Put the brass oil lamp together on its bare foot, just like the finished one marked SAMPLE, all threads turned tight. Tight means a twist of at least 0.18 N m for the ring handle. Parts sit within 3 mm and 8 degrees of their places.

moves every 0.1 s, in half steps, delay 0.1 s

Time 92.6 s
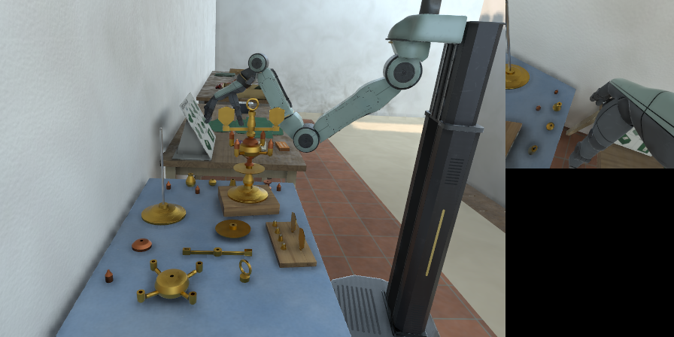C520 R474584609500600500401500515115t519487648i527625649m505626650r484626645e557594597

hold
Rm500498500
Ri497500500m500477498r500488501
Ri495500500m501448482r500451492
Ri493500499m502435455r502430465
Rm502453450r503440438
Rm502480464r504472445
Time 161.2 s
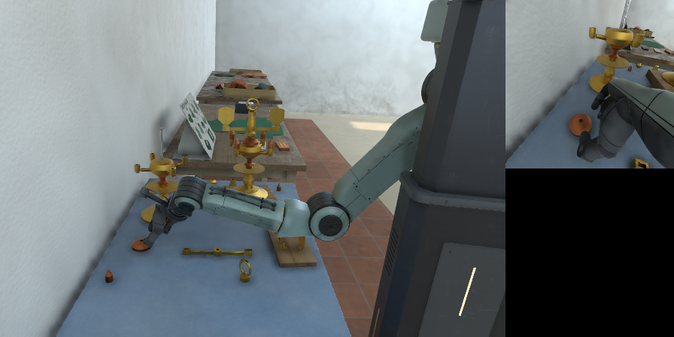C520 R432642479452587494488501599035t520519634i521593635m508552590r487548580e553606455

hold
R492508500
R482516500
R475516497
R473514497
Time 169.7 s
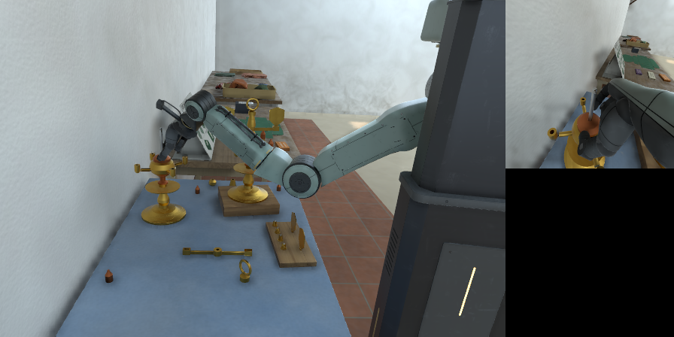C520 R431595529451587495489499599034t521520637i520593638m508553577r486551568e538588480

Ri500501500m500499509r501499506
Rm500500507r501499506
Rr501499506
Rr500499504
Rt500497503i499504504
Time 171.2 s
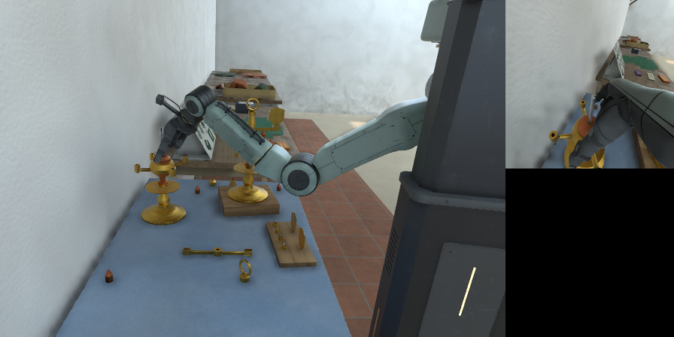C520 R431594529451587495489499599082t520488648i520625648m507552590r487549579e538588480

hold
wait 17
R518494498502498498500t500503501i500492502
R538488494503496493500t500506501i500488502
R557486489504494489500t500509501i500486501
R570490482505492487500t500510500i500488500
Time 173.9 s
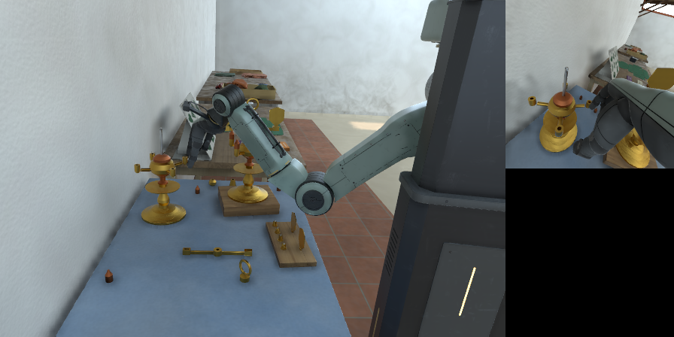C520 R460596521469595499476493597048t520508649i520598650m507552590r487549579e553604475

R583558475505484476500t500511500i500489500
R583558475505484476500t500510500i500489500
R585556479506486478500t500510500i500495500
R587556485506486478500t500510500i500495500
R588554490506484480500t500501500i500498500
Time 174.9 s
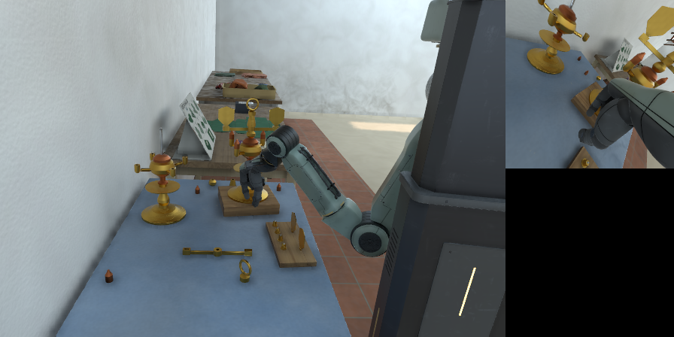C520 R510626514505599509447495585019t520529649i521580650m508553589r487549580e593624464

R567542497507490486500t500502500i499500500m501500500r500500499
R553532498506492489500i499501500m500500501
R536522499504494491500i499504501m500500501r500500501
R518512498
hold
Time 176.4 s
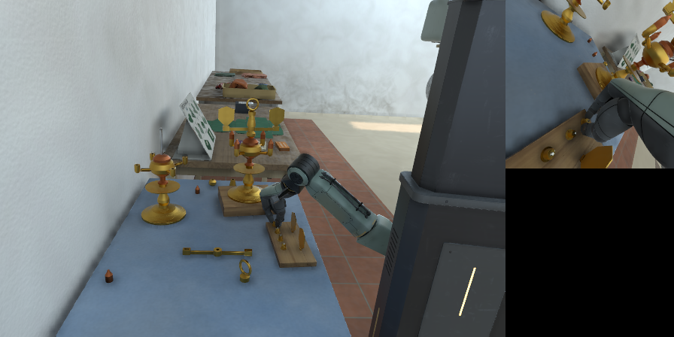C520 R525642513514598515440496580002t519541649i521571651m508553590r487549580e610627459

Rt501503499i501497499
Rt501507497i501492497m500500498r500500498
Rt502512495i502488495m500499496r500500496
Rt502515495i502487495
Rm500500496r500500496
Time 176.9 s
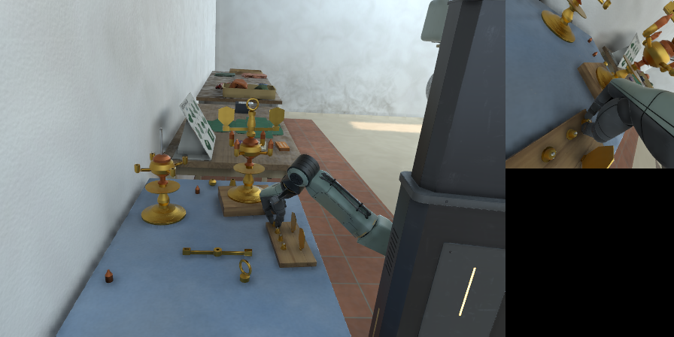C520 R525642513514598515440496580000t519542648i522568650m508552586r487549576e611627459

Rm500500496r500500497
Rm500500496r500500497
R500498502t503513496m500500496r500501497
R500486502
R494470501t503511497i502490497m500500496r500501497
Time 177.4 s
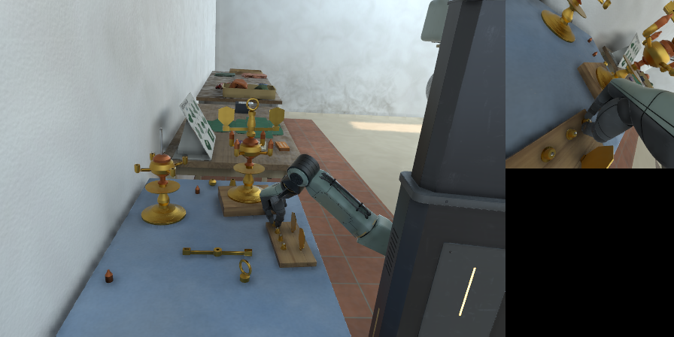C520 R525641514514598515440496580000t519542648i522568650m508552581r487550572e610627459

R468460504502502498500t502507498i501494498r500501497
R438456508504504497500t501506499i500496499m500501497
R415454511505504497500t501507498i500494498r500501498
R403454513505506495500t501506499i501495499
R401452514505506495500i501494498r500501500
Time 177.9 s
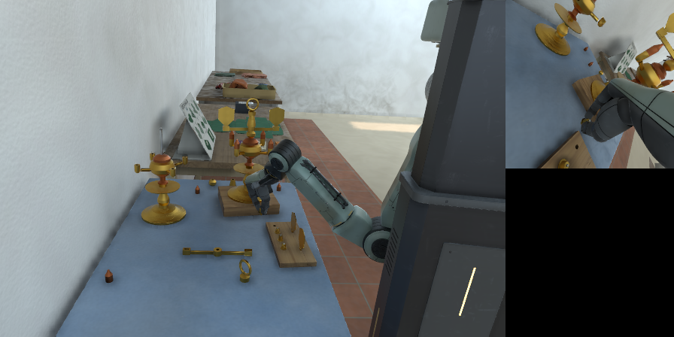C520 R508629516518597518443495582000t520543648i522569650m508553577r487551568e587623465

R401452514507506496500t501507498i501493498
R404450517506506499500t501508498i501491497
R407448523504508499500t501510497i501490497m500501499r500500499
R413444532500510502500t501511496i502488496
R418440541499510504500t501512496i502487496
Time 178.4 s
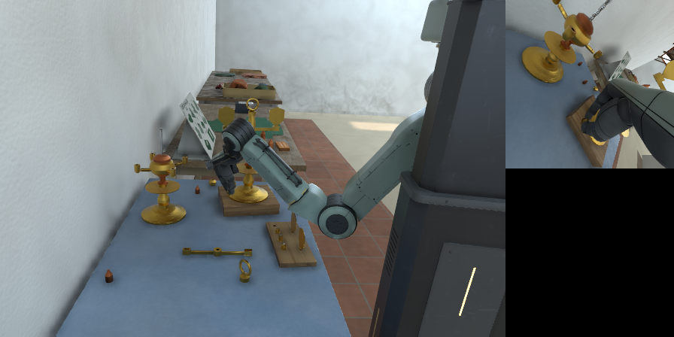C520 R482615522522595520449494586000t520543648i522569650m508554576r487551568e558608470

R422438548497510507500t501513496i502487495
R424436550495510507500
R424436550495510507500
R424438550497510507500
R427450543497508507500
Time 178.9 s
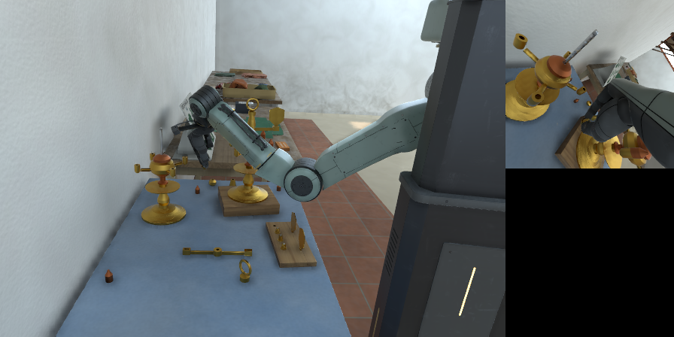C520 R460598535521597514459496591000t519543648i522569650m508554576r487551567e536586480

R434466538497506507500
R445484529497504505500
R459498520
R480502510
R495502503501500504500
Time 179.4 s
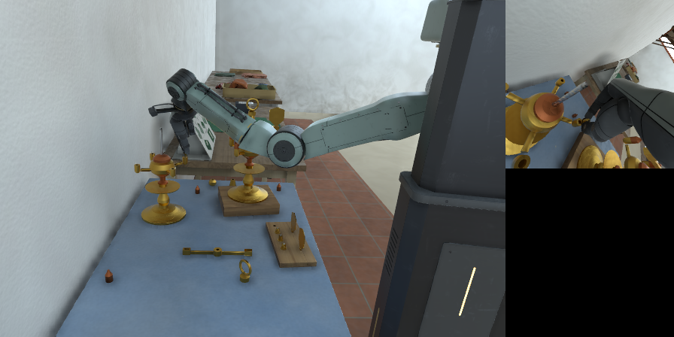C520 R447594542519598511462497593000t519543648i522569650m508554576r487551567e528569485

R500502500t502511497i502489497
Rt501506498i501493498m500500499
Rt501505499i501495499m500499500
Ri501494498m500499501r500500501
hold
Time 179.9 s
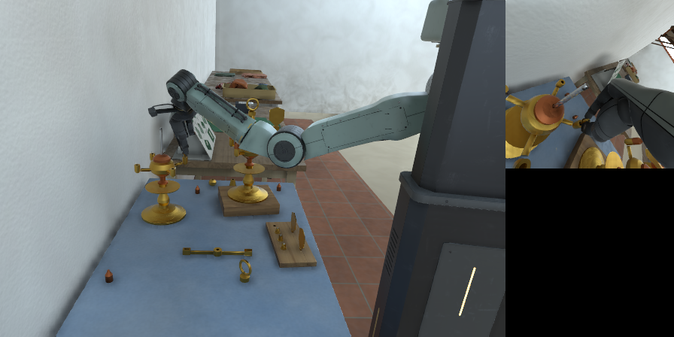C520 R447594542518598511462497593000t520542649i522569650m508554576r487551567e528570485

R500500500m500500501
hold
hold
R500504502498500498500
R500510502
R500512502
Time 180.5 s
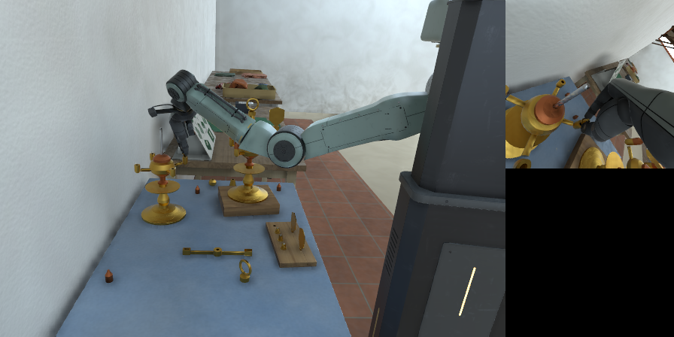C520 R447595542519598510462498593000t520542649i522569650m508554577r487551568e528570485

R502510500
R502506500
hold
hold
hold
hold
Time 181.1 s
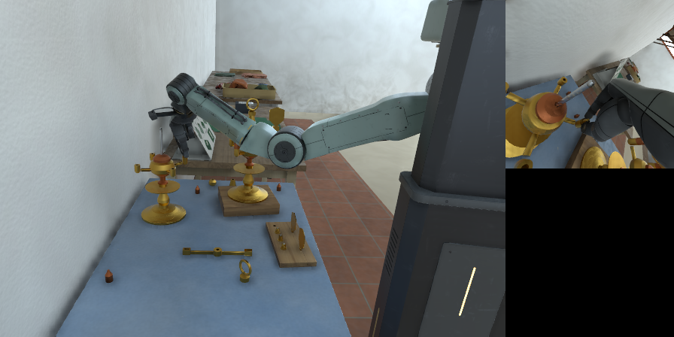C520 R447597542519598510462498593000t520542649i522569650m508554577r487551568e528571485

R500498500
R502498500
R502498500
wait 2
R500504500t500503499i500497499
R500508500t499500500i500499500
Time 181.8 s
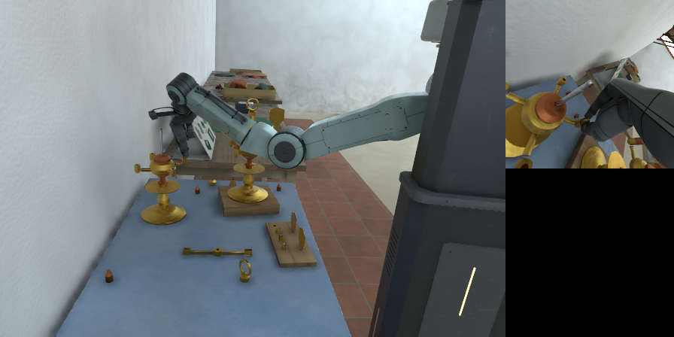C520 R447596542519598510462498593000t520542649i522569650m508554577r487551568e528571485

Rt500499500i500501500
hold
Rt501499500i500501500
Rt501499500i500502500
Rt500495500i499506500
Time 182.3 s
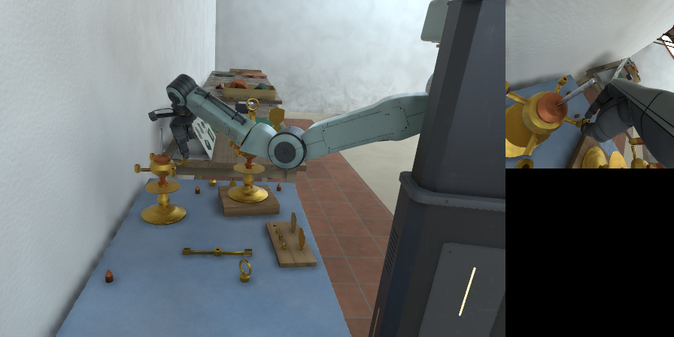C520 R447597542519598510462498593003t520540649i522571650m508554577r487551568e529571485

R500498500t500492500i499508500m500498504r500498505
R500486500t500492500i499508500m500499504r500497508
R506474499i499505500m500499509r500497508
R530478498500496500500r500499506
R554492495502494500500m500500506r500500504
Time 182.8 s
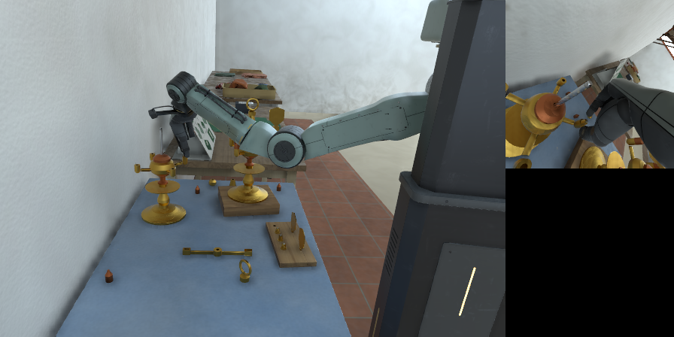C520 R448594542518598510462498592015t520532649i521580650m508552584r487548576e529573485

R567506489502492500500
R569522470502490498500m500500503
R570538451502486498500
R572546441502484498500
R575548436499484496500
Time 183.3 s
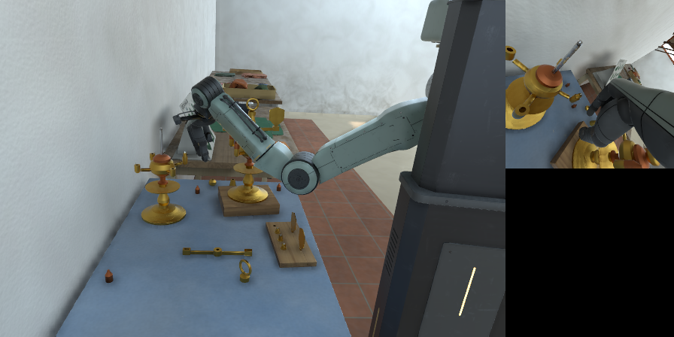C520 R466599534517598514452495588016t520531649i520581650m508552589r487548579e544595479

R577548436499484496500m500501500
R577548438501484496500
R578550439499484496500
R580550441500486498500
R583548445498486498500
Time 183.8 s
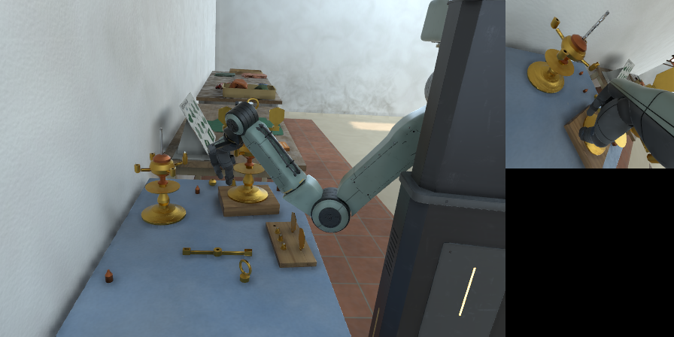C520 R487612517515597518439495579016t520531649i520581650m508553589r487548579e567614469

R585546446498486498500
R585548448498486498500
R585548448498486498500
R585548448498486498500
R584546450498486498500
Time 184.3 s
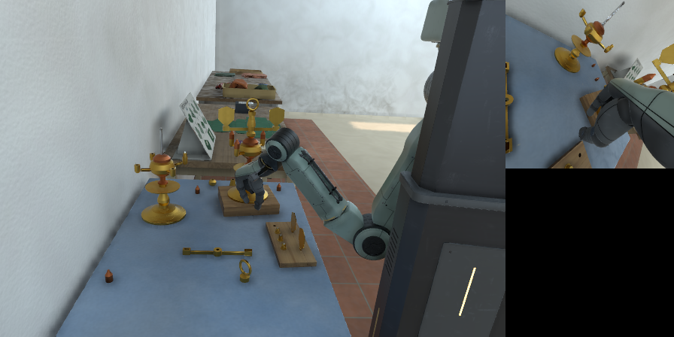C520 R510625502512597519429496570016t520531649i520581650m508553589r487548579e596625461

R574542454498486498500
R562536463498490498500
R547530472498492498500
R533522479498494500500
R518512488
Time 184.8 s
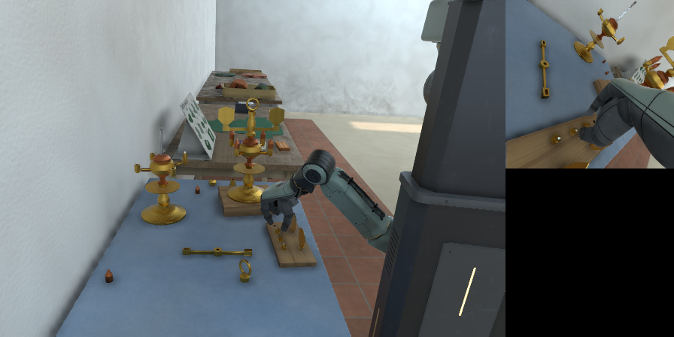C520 R527635492511598519422496562016t520531649i520581650m508553589r487548579e620627456

hold
hold
hold
hold
R500512500t500502500i500497500
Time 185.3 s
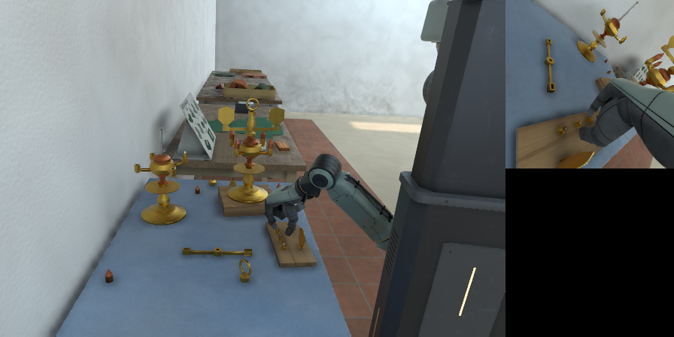C520 R529636491510598519421496562016t520531649i520581650m508553589r487548579e621627456

R500522500t500506500i501494500
R502526500
R502526500t500505500i501494500
R500520500t499505500i500494500
R500512500t499505500i500494500
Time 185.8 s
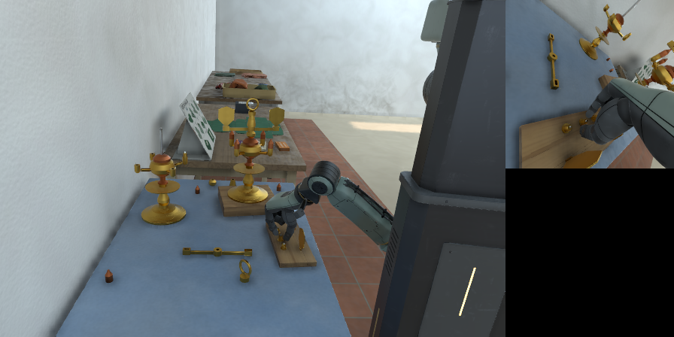C520 R529641491510598518421497562007t520537649i521574650m508553589r487548579e625627456

R500506500t500505500i501494500
Rt501506500i501494500
Rt501502499i500498499
Rt501507498i501493498m500500499r500500499
Rt502512496i502489496m500499496r500500497
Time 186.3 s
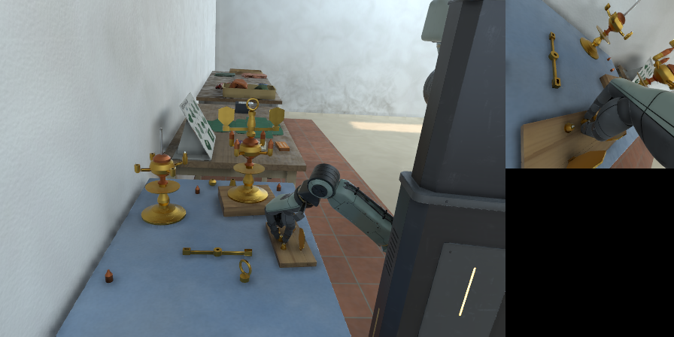C520 R529642491510598518421497562001t519540649i521569651m508553589r487548579e625627456

Rt502516495i502486495r500500496
Rm500500496
Ri502485495m500500496r500500497
R500500500m500500496r500500497
R500488500m500500496r500500497
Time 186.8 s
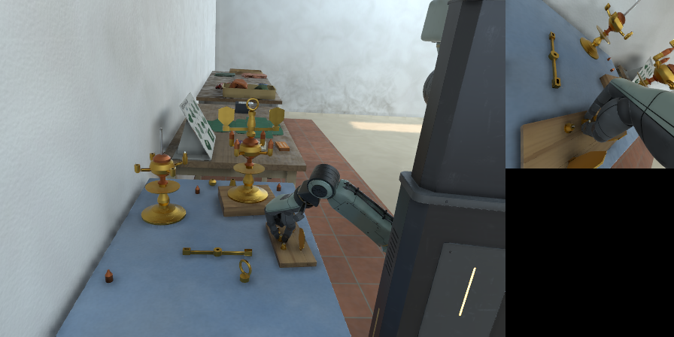C520 R529642491510598519421496562000t518542648i522568650m508552583r487548575e625627456

R496474503t502512496i502487495m500500496r500501497
R477460507500502500500t502508498i501492497m500500496r500501497
R451454512500504500500t502507499i501493498m500501497r500501497
R428452519500506498500r500501498
R417452523500508498500r500502498
